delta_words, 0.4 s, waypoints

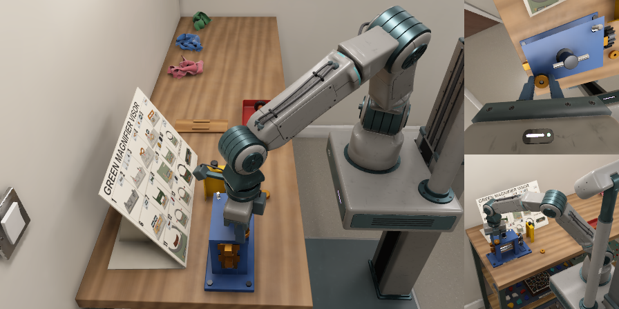R 11 660 528, 0 100 0, 27 0 96, 28. Base. Camera 1684, -1 65 76, 100 2 0

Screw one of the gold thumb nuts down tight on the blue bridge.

R right 1 near 1 cw 57 close 28 B500500500
